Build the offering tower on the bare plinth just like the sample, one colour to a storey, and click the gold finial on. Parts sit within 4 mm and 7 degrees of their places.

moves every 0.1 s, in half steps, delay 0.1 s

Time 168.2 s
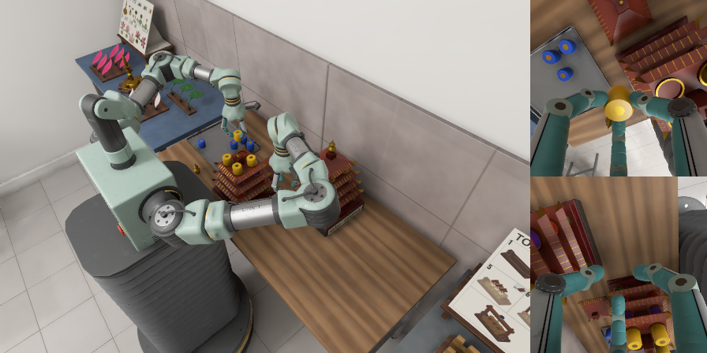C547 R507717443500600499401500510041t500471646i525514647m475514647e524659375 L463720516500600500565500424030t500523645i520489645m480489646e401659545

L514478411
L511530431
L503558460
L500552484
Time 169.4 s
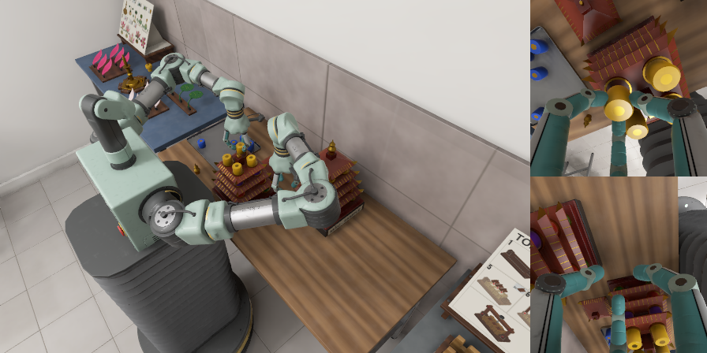C547 R507717443500600500401500510041t500471646i525514647m475514647e524659375 L466724500500600500565500424030t500523645i520489645m480489646e410663542

L497518499
L497516499
L497512499
L497508499
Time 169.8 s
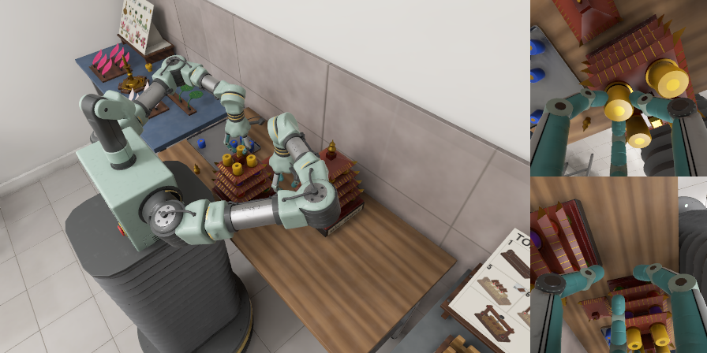C547 R507717443500600500401500510041t500471646i525514647m475514647e524659375 L466728500500600500565500424030t500523645i520489645m480489646e410665542

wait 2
Lt500488495i483509492m517510491
L497498499t500496499i494503498m506504498
Lt500501500i501500500m499500500
L497494499t500502500i502499500m498499500
L497480499t500503500i502499500m498499500e502498499
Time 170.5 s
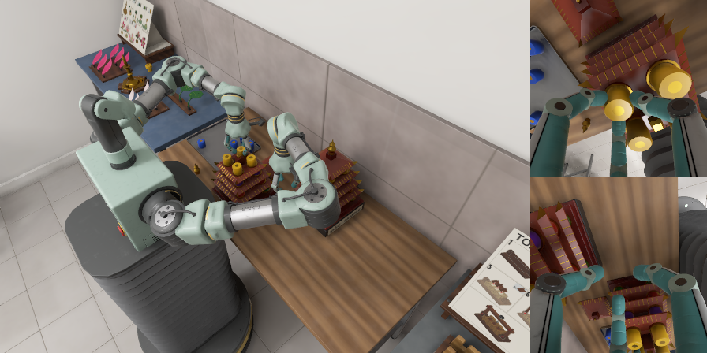C547 R507717443500600500401500510041t500471646i525514647m475514647e524659375 L466728500500600500565500424033t500524646i521488646m479488646e410665542

L500458500
L509434509
L522426520500498500500t500502500i503498500m497498500
L545460537500494500500t500503500m496498500
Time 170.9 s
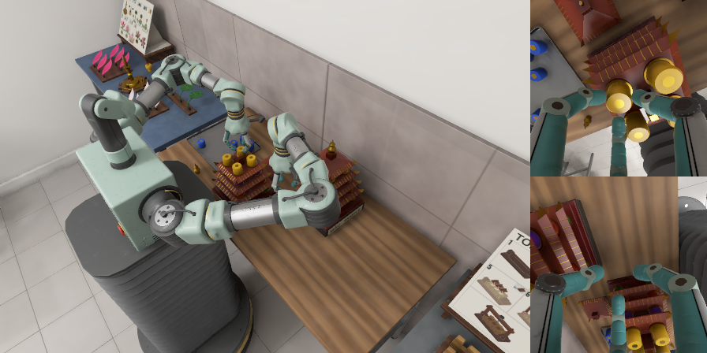C547 R507717443500600500401500510041t500471646i525514647m475514647e524659375 L467721501500600500565500424036t500527646i523487646m478487646e410660541

L563510550500490500500i503498500m496498500
L572558559500486500500t500503500
L571578560500486500500t500502501i502499501
L567586557500486500500
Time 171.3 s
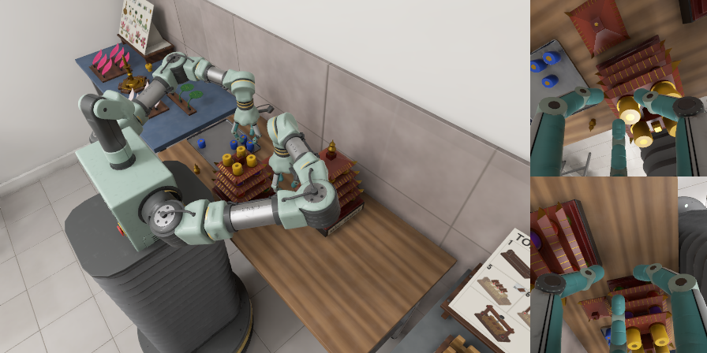C547 R507717443500600500401500510041t500471646i525514647m475514647e524659375 L478723510499600499570500428044t500530646i526485646m474485646e415664539

L563586555502486499500
L561590551501486497500
L558592549501486497500
L547594541501488497500
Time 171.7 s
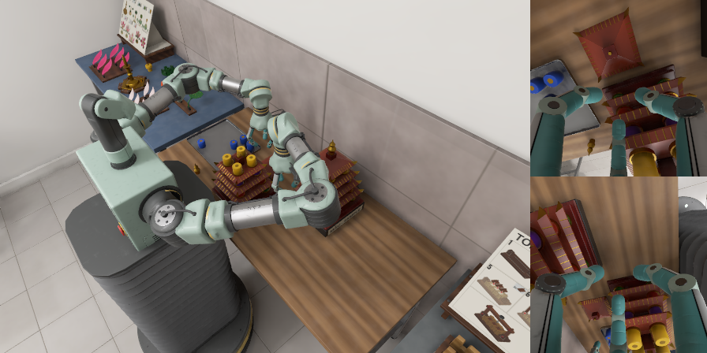C547 R507717443500600500401500510041t500471646i525514647m475514647e524659375 L490739520499600499576500435046t500531647i527485647m473485646e423674535

L535590531502488499500
L521572518
L509552509502494499500
L501526502
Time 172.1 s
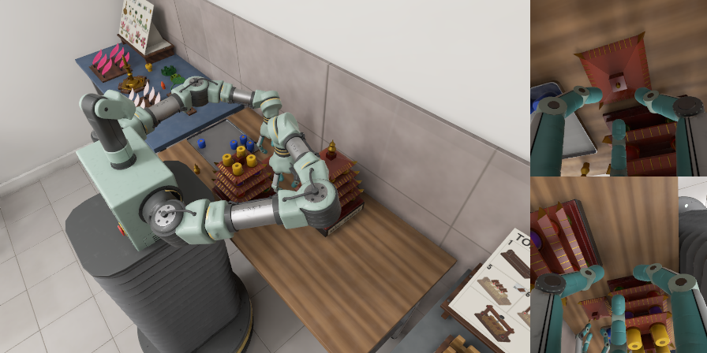C547 R507717443500600500401500510041t500471646i525514647m475514647e524659375 L497754525499600499580501440046t500531647i527485647m473485646e428683531

hold
hold
hold
hold
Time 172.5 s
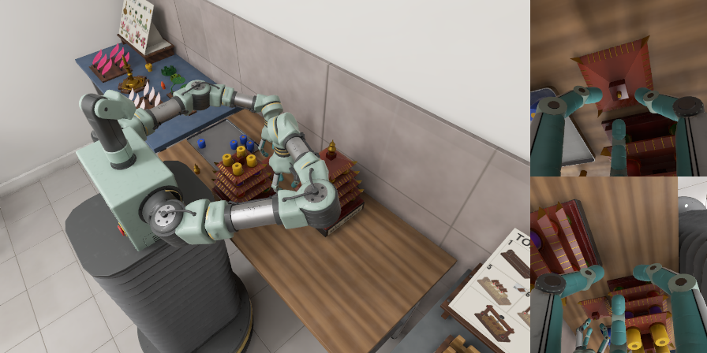C547 R507717443500600500401500510041t500471646i525514647m475514647e524659375 L497757525499600500580501440046t500531647i527485647m473485646e428684531

L497510499501498497500
L496524497
L496538497
L497542499
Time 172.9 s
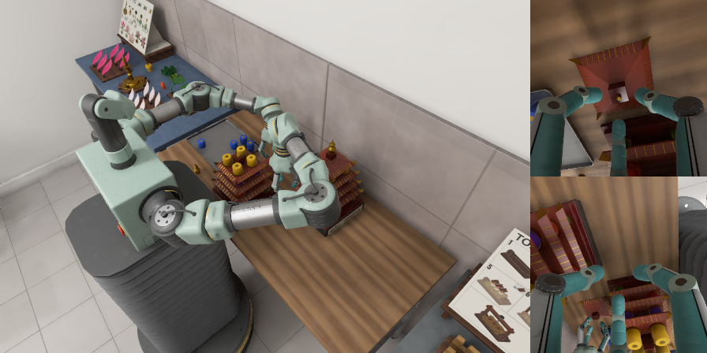C547 R507717443500600500401500510041t500471646i525514647m475514647e524659375 L497761525500600500581500441046t500531647i527485647m473485646e428687531

L497538499
L497532499t500495500i496502500m503502500
L497518499t500487500i489506500m510505500
L497510499i489506500
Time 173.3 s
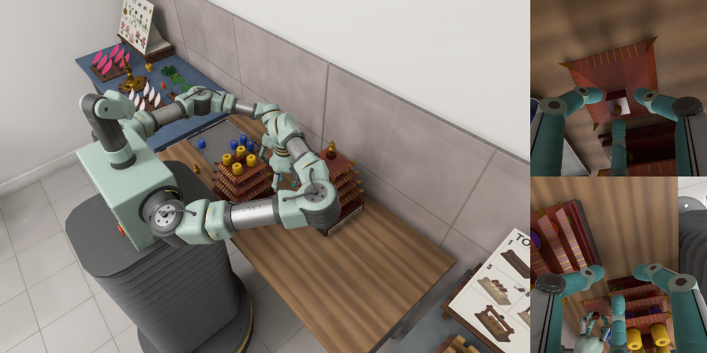C547 R507717443500600500401500510041t500471646i525514647m475514647e524659375 L497767525500600500581500441033t500523647i522487647m478487647e428691530

Lt500488499i489507499m510506500
Lt500499499i498502499m504502500
Lt500494497i490506495m506504497
Lt500488494i483510490m513508492
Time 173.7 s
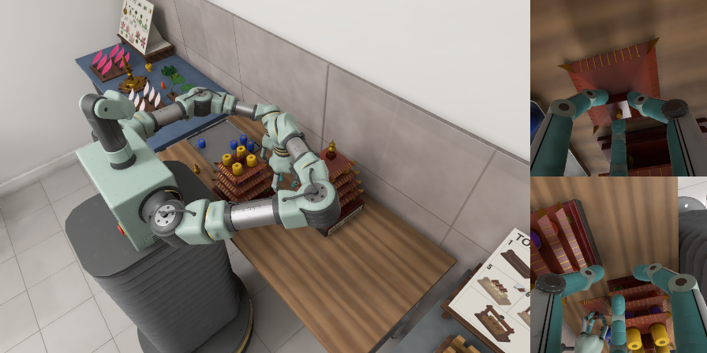C547 R507717443500600500401500510041t500471646i525514647m475514647e524659375 L497768525500600500581500441027t500521647i520489648m482489647e428691530

Lt500489495i484509492m512507493
Lm512506494
hold
L496496500
Lm512505494
hold
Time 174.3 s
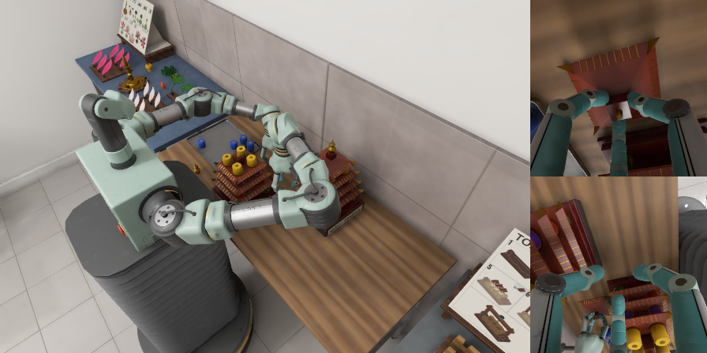C547 R507717443500600500401500510041t500471646i525514647m475514647e524659375 L497768525500600500581500441026t500520646i519489647m482490646e428691530

L496496500
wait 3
L497476499
L495450498
L495414498
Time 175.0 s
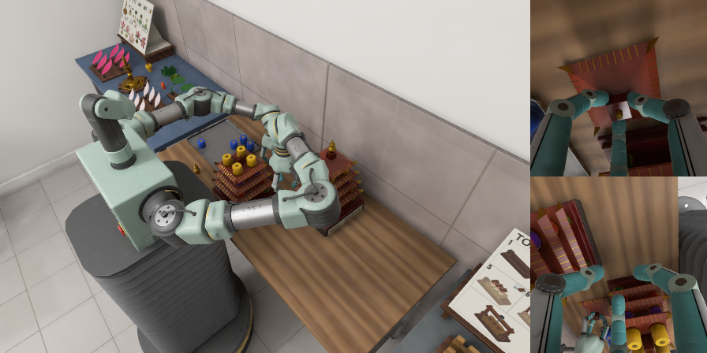C547 R507717443500600500401500510041t500471646i525514647m475514647e524659375 L497765525500600500581500441026t500519646i519489647m482490646e428689530

L491390496e495444512
L489372492t500489495i484511491m514506493e492434511
L486366487t500487494i482512490m516507492e490426507
L481362481t500486493i480513488m518508490
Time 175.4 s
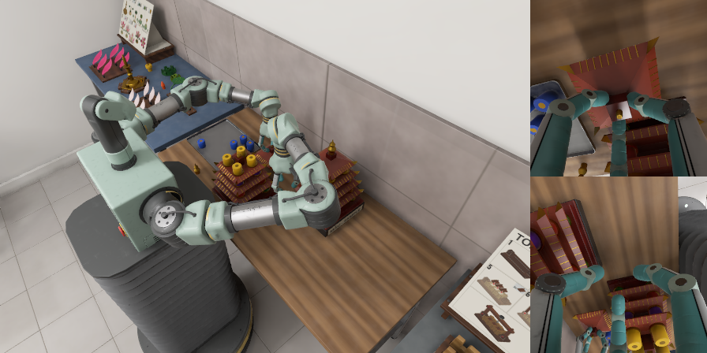C547 R507717443500600500401500510041t500471646i525514647m475514647e524659375 L496744524501600500581500441025t500519646i519489647m482490646e425677533

L475366475
L464374463
L458378455t500486494m517507491
L447388442
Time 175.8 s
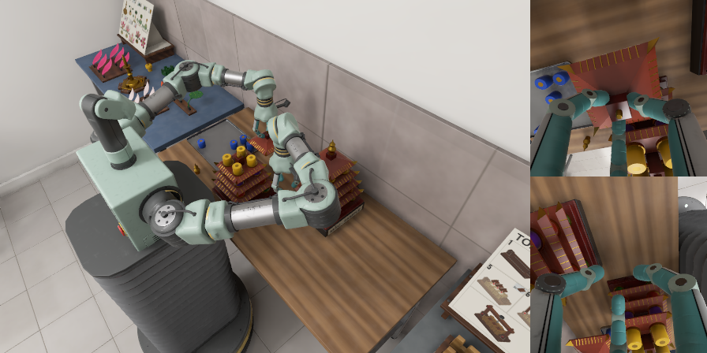C547 R507717443500600500401500510041t500471646i525514647m475514647e524659375 L491722518501600500581500441025t500519646i519489647m482490646e421662535

L440394435
L434400428
L432402428
L430406424
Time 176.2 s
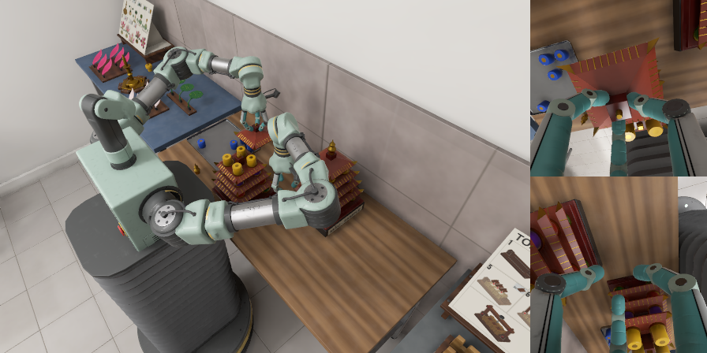C547 R507717443500600500401500510041t500471646i525514647m475514647e524659375 L480704506501600501581500441025t500519646i519489647m482490646e415651535

L430414424
L432454423498500501500
L434502427
L450558445
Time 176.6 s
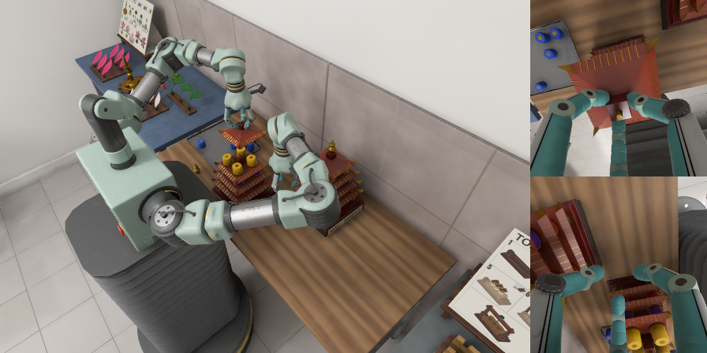C547 R507717443500600500401500510041t500471646i525514647m475514647e524659375 L468695493501600500581500441025t500519646i519489647m482490646e412645535

L470586469e515568519
L487584489
L494562497
L496532497
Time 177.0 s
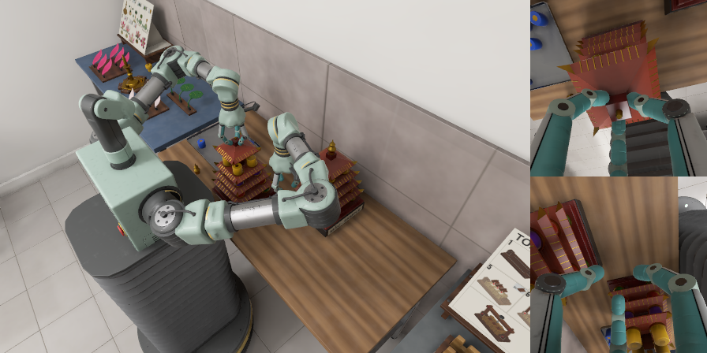C547 R507717443500600499401500510041t500471646i525514647m475514647e524659375 L465709489500600500581500441025t500519646i519489647m482490646e414655537

hold
hold
hold
hold
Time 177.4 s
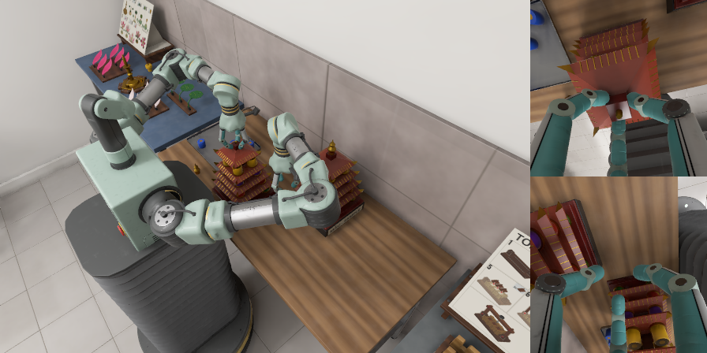C547 R507717443500600500401500510041t500471646i525514647m475514647e524659375 L465711489500600500581500441025t500519646i519489647m482490646e414656538

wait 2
L498498501
hold
Lm518506491
hold
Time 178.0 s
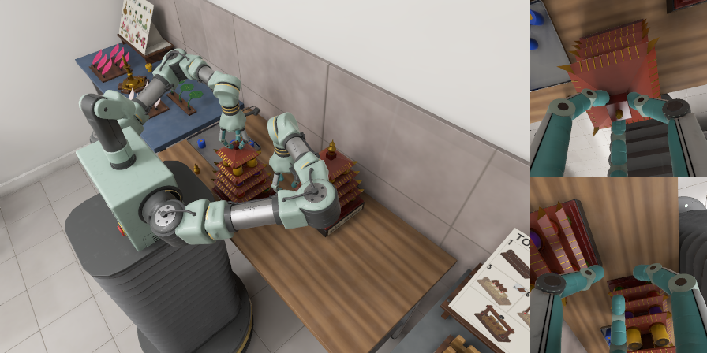C547 R507717443500600500401500510041t500471646i525514647m475514647e524659375 L465711489500600500581500441025t500519646i519489647m483490646e414656538

hold
L498504501501500497500
L499512503503502496500
L498516501
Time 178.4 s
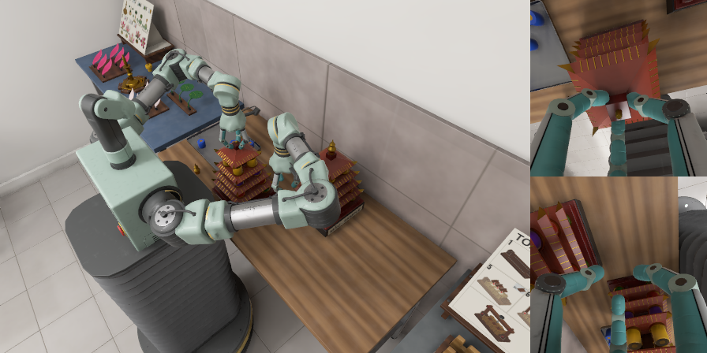C547 R507717443500600500401500510041t500471646i525514647m475514647e524659375 L465712489501600500581499441025t500519646i520489647m483489646e414657538

L498514501
L497512499
L497512499
L497512499
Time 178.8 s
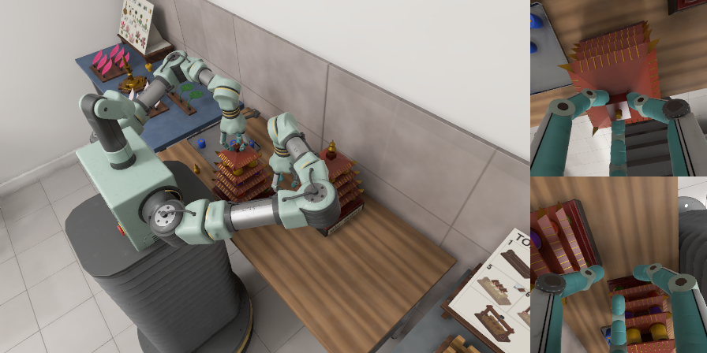C547 R507717443500600500401500510041t500471646i525514647m475514647e524659375 L465715489502600501580499440025t500519646i520489647m483489646e415659538

L497512499
hold
L497502499
hold
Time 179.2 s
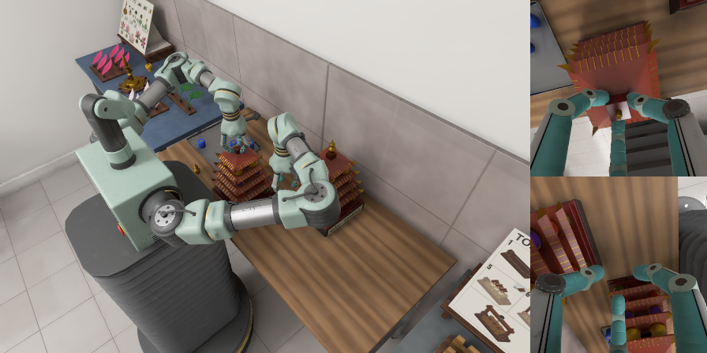C547 R507717443500600500401500510041t500471646i525514647m475514647e524659375 L465716489502600501580499440026t500519646i520489647m483489646e415660538

hold
Lt500493497i489506495m509504496
L497498499t500501500i499500500m501500500
Lt500502500i501499500m499499500
Lt500503500i502499500m498499500
Lt500503500i503499500m497498500
L498494501t500508500i506497499m493496500
L498476501t500508500i506496499m492496500
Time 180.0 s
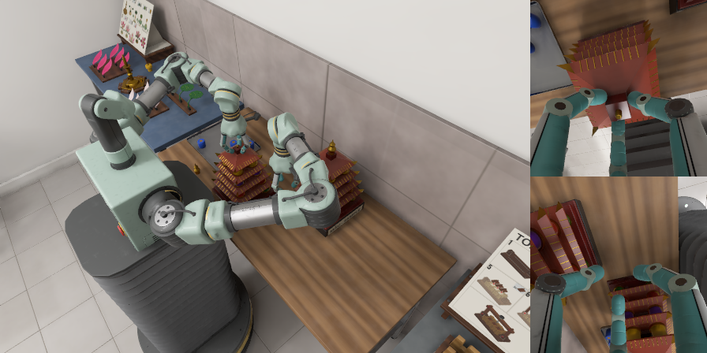C547 R507717443500600500401500510041t500471646i525514647m475514647e524659375 L465716489502600501580499440032t500523646i523488647m480488646e415660538

L494452501t500507500i504497499m495497500
L485422506i501499500
L469410514t500496500i496502500m503502500
L442440531500498500500t500496500
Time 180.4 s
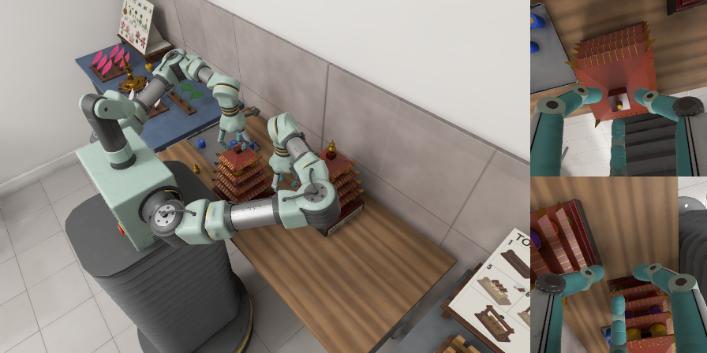C547 R507717443500600500401500510041t500471646i525514647m475514647e524659375 L464708490502600501580499440045t500531646i527485646m474484646e412652538

L415490545t500496500
L401540553500496500500t500497500i496502500m503502500
L400566556t500499500i498501500m501501500
L403580552498496501500t500494498i492504497m507504498
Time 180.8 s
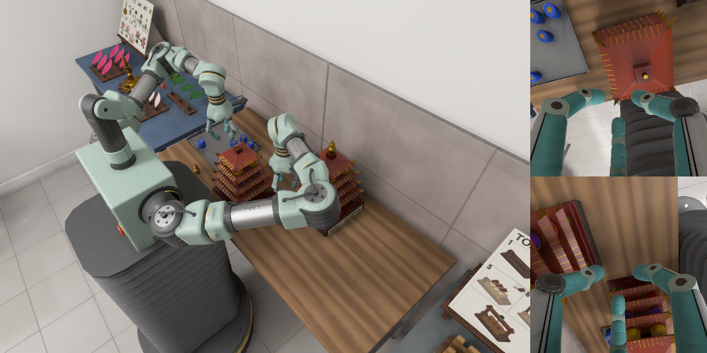C547 R507717443500600500401500510041t500471646i525514647m475514647e524659375 L450707497502600501581499442036t500525646i523487646m478487646e396655546

L405582551t500499500i498501500m501501500
L406582548t500494498i492504497m507504497
L406582548501498502500t500502502i502499502m498499502
L407584547501496502500t500498499i497502499m503502499
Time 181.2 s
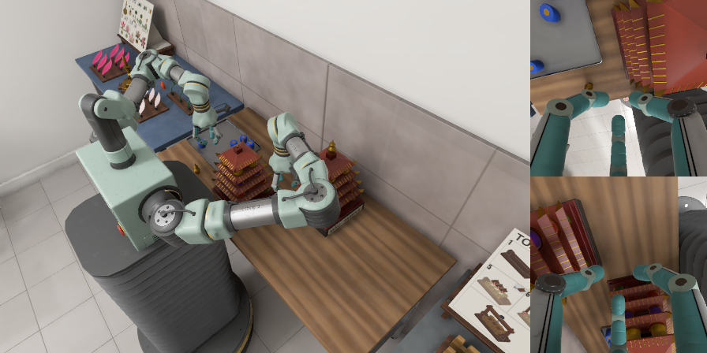C547 R507717443500600500401500510041t500471646i525514647m475514647e524659375 L434722507502600500582499443025t500521645i517490645m482489644e377666553

L410586548t500503501i504498502m497498502
L415592545m498499501
L422596542498498501500
L437602531t500501501
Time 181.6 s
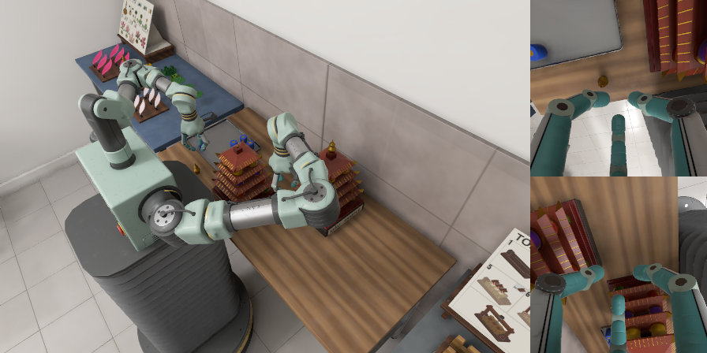C547 R507717443500600500401500510041t500471646i525514647m475514647e524659375 L418738515501600500583499444030t500523646i519489646m480488646e357676554

L455600522501496502500
L474582511
L488558507
L496530502
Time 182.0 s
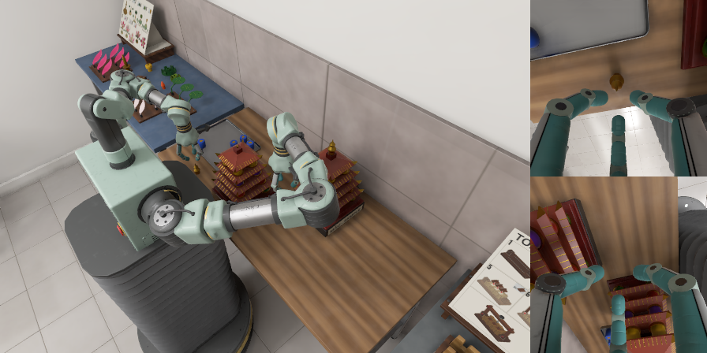C547 R507717444500600499401500510041t500471646i525514647m475514647e524659375 L410755519500600500584500446031t500524647i520488646m480488646e350684553

L499512498
hold
hold
hold
